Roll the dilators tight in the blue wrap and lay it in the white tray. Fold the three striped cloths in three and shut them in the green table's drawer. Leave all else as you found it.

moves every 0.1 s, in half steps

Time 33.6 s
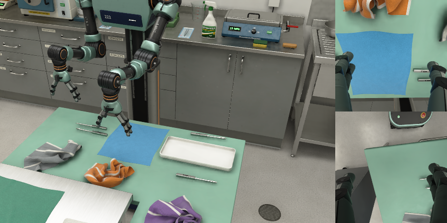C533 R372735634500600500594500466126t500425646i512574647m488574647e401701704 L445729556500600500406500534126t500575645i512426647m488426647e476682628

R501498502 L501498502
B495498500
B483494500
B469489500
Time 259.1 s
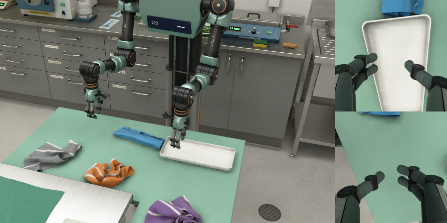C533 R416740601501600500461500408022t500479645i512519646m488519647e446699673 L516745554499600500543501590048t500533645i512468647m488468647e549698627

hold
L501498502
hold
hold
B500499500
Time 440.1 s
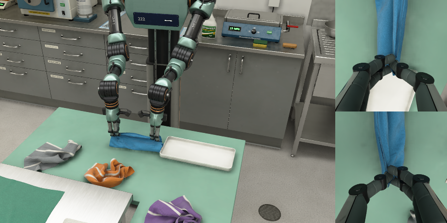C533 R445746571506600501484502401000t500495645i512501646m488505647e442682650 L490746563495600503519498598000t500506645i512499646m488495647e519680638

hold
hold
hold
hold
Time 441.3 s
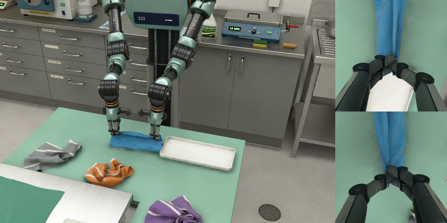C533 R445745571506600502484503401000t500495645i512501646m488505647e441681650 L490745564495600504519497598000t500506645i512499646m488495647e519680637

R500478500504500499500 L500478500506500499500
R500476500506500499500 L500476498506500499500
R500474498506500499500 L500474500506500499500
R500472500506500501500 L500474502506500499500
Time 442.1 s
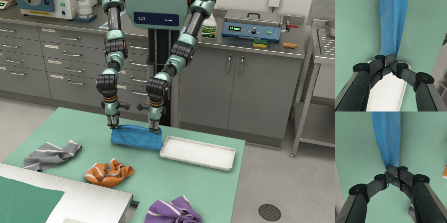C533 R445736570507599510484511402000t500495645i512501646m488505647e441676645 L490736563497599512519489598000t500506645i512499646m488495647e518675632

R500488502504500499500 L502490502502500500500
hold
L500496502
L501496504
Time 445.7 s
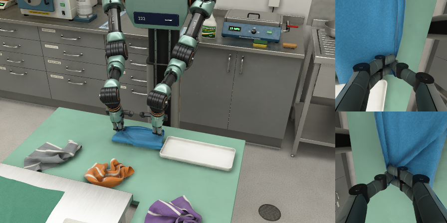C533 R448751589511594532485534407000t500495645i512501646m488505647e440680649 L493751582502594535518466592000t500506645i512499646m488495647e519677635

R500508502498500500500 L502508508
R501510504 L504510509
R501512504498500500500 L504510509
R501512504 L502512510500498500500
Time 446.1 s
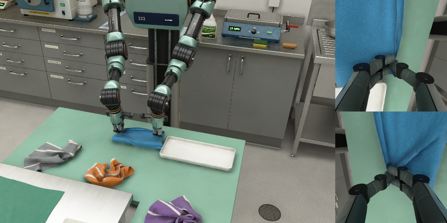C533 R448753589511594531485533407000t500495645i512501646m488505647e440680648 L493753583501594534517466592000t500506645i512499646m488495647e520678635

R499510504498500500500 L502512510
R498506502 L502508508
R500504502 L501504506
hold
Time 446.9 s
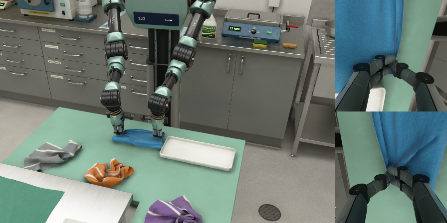C533 R448756589510595530486531406000t500495645i512501646m488505647e440680649 L493756584501594535516466592000t500506645i512499646m488495647e520679635

hold
hold
hold
R501496504t500522486i500483490m500482490 L501496504502500500500t500478486i500516490m500518490
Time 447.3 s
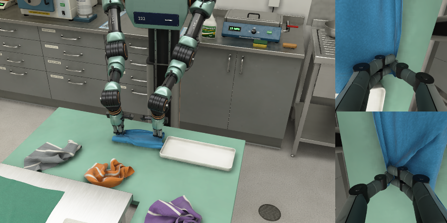C533 R448756589510595530486531406000t500495645i512501646m488505647e440680649 L493756584501594535516466592000t500506645i512499646m488495647e520679635

R501496506502502500500t500509493i500496495m500493495 L503496506t500491494i500503496m500506495
R502496508t500493499i500510499m500507499 L503496507504500499500t500507499i500489500m500493499
R500496508502500500500t500487501i500515501m500512500 L502496508t500513501i500484501m500488500
R502496508502500500500t500485502i500517502m500513501 L501494506504500499500t500515502i500483502m500487501
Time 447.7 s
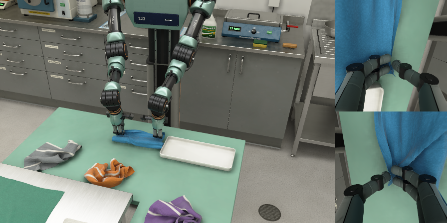C533 R448756590510594531485532407001t500491644i512508645m488510646e440680649 L493756585501593537516463592002t500510644i512492646m488491646e520678635

R501496506m500509501 L501494506t500510501i500490501m500491501
R501496506502500500500t500496500i500504500m500503500 L503494506502500500500t500503500i500496500m500497500
R501496506 L502496508502500500500
Rt500501500 L501496506502500500500t500499500i500501500
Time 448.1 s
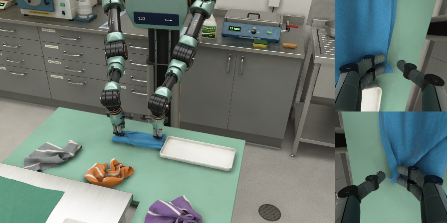C533 R448755590511594532485534407019t500481645i512518646m488517646e440680649 L493755585502592539516461591020t500519645i512482647m488483646e520677634

R501496504i500499500
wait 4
R501498504
hold
R501498504
hold
hold
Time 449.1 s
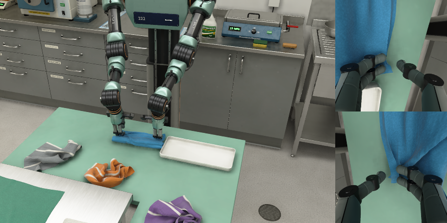C533 R448755591511594532485534407018t500482646i512517646m488517646e440681649 L493755586502592539516461591019t500518645i512483647m488483646e520677634

R501494504502502502500 L501494504
R501488506 L503490506502500500500
R499478506504500499500 L503480507504500499500
R499472506506498499500 L503472506504498499500
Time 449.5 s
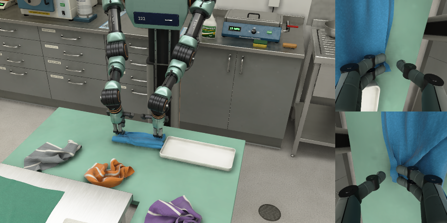C533 R448754591510594534484535408018t500482646i512517646m488517646e440680649 L494754586502591540516460590019t500518645i512483647m488483646e520678634

R497466505 L503466506
R496464503 L504464501500500500500
R496464501 L504466497498500500500
R495464497 L503466493496500501500
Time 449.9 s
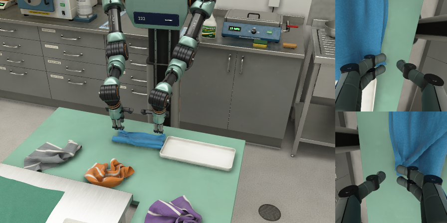C533 R447747591511593536485537408018t500482646i512517646m488517646e441681650 L494747586502591541515459590019t500518645i512483647m488483646e520679636

R495468495498500500500 L504466489496500501500
R493472495 L504470489496500501500
R495480497 L502478491496500501500
R495486497 L501486496
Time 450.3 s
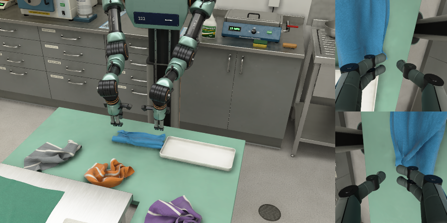C533 R446741590510593535485536408018t500482646i512517646m488517646e440680649 L495741583501592538515462591019t500518645i512483647m488483646e520679636

R498492498 L502492498
L502496500
hold
hold
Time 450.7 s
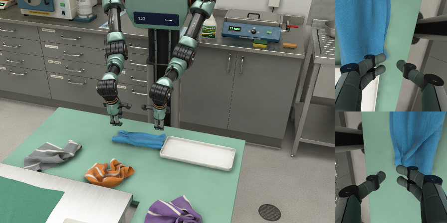C533 R446740589510593535485536408018t500482646i512517646m488517646e440680649 L495740582501593538515462591019t500518645i512483647m488483646e520679636

R495498505496500501500 L502500498496500501500t500504500i500495500m500496500
R485498505492500502500 L502502489494498499500t500513500i500487500m500487500
R469498508489500504500 L504504477488496500500t500513500i500486500m500487500
R455498509485500505500 L504504467482496499500i500490500m500490500
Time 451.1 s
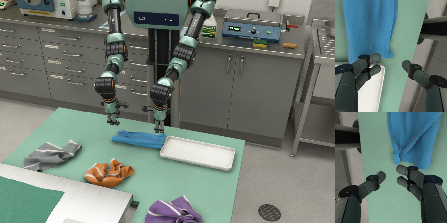C533 R441740590509595529484530406018t500482646i512517646m488517646e440683652 L495741578500595532514468594041t500530645i512472647m488472646e520679635

R445498511479500506500 L506506458477494498500
R441496511477498506500 L507504454475494499500
R439492512477498506500 L509502451474492501500
R439490510477500506500 L509500451474492501500
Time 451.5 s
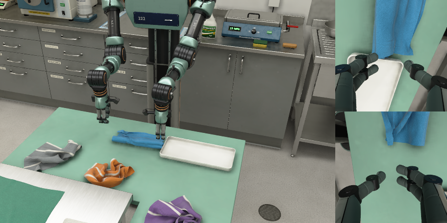C533 R428739591504599513484513402018t500482646i512517646m488517646e436690661 L497743567500599515509485599046t500532645i512469647m488469646e521679635

R443490509479500506500 L509500453475494499500
R451490507481498506500 L508498458477494498500
R464490505487500505500 L507498472484496499500
R478494504493500503500 L505498483490498500500
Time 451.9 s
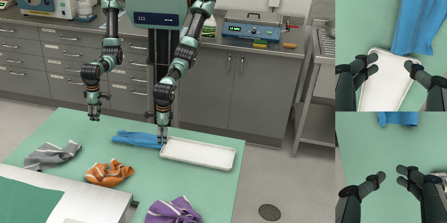C533 R419738592501600501484501401018t500482646i512517646m488517646e430694669 L498743559500600501505499600046t500532645i512469647m488469646e522679635

R490496502 L503498493
hold
hold
hold
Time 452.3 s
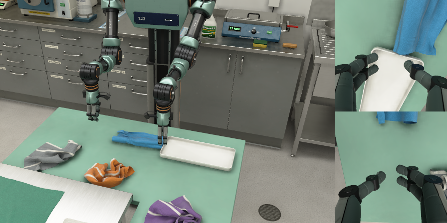C533 R418738592500600500484500401018t500482646i512517646m488517646e429695669 L498743558500600500505500600046t500532645i512469647m488469646e522679635

B497499495
R501498504498500500500 B490496481
B481493464
B476492454
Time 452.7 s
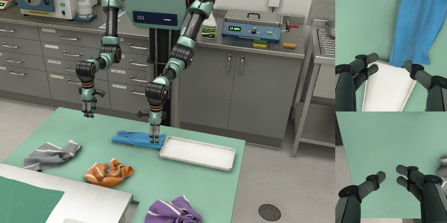C533 R409738602500600500477500403018t500482646i512517646m488517646e427695677 L487743563500600500512500599046t500532645i512469647m488469646e517679637

L497492511 B478492457
B486495473
hold
hold
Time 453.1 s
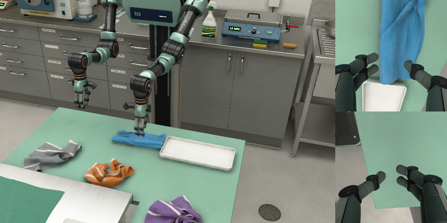C533 R399737616501600499471499404018t500482646i512517646m488517646e422695690 L474742572501600499519501598046t500532645i512469647m488469646e509679642

hold
hold
hold
R498494513
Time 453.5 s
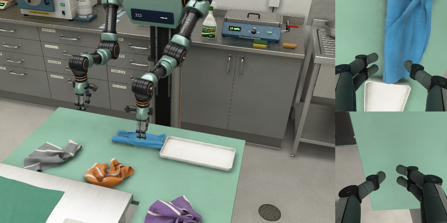C533 R401738613500600500471500404018t500482646i512517646m488517646e423695689 L476743568500600500519500598046t500532645i512469647m488469646e510679642

hold
hold
hold
hold
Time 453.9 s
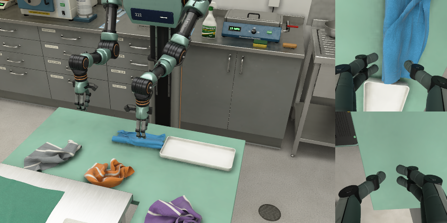C533 R401738613500600499471500404018t500482646i512517646m488517646e423695689 L476743569500600500519500598046t500532645i512469647m488469646e510679642

L501504502
L502508506
L502518506
L501526504500502500500
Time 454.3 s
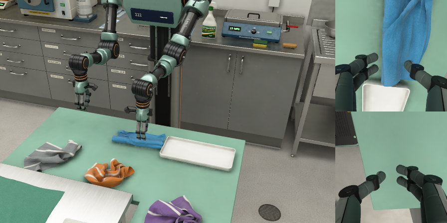C533 R401737614500600499471499404018t500482646i512517646m488517646e423695689 L476746570500600500519500598046t500532645i512469647m488469646e510679642

L502530499
L502528499
L503522501
L501514502
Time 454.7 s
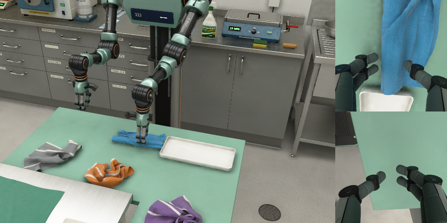C533 R401738613500600500471500404018t500482646i512517646m488517646e423695689 L476752569500600500520500598046t500532645i512469647m488469646e510678640

hold
hold
L503498503
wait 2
L501502504
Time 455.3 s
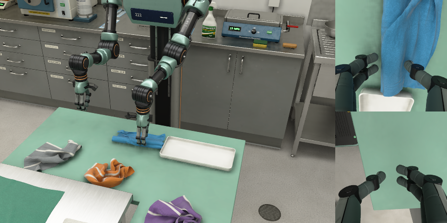C533 R401738613500600500471500404018t500482646i512517646m488517646e423695689 L476753569500600500520500598046t500532645i512469647m488469646e510677640

L501506504
L501508504
L501506502
L501508502
